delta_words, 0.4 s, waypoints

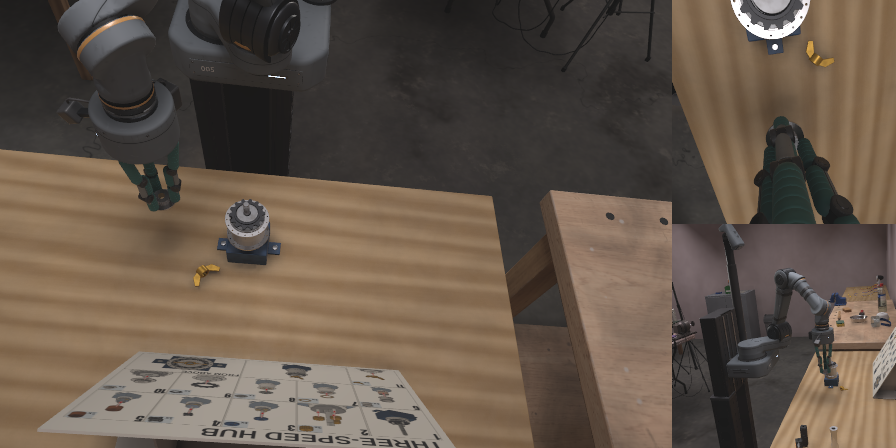R -201 655 431, -1 100 0, 55 0 -84, 24. Base. Camera 795, 10 85 52, 99 -12 0

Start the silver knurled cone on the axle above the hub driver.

R right 75 up 40 near 7 ccw 28 close 3
